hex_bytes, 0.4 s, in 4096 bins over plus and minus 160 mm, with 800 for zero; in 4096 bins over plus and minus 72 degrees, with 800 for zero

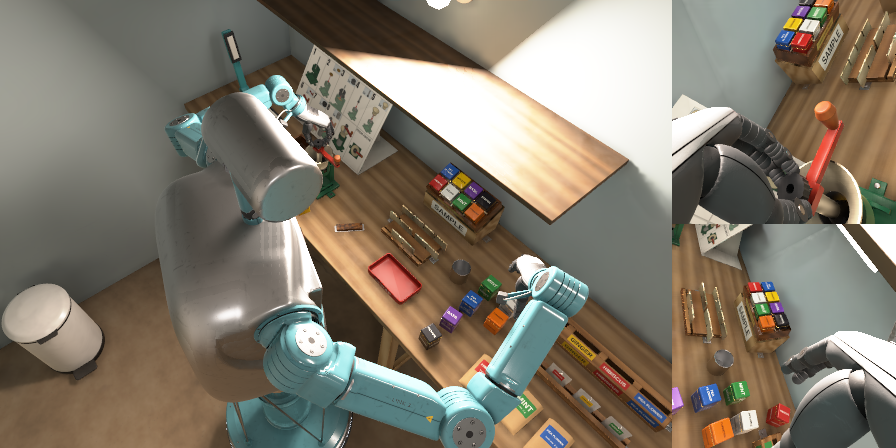R 385 934 501, 1 100 0, 19 -1 98, 96, tips 15 -11 123, 24 104 125, 6 105 126. L -65 1066 1098, -2 100 -1, -99 -2 -14, 21, tips 16 -29 124, 23 -65 125, 7 -65 125. Base. Camera 2069, -1 81 59, 100 1 0

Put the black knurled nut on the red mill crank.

8008008008008008000008008008008008008008008008008078018008017F9CBDEEB800800800800800800800800800800800800
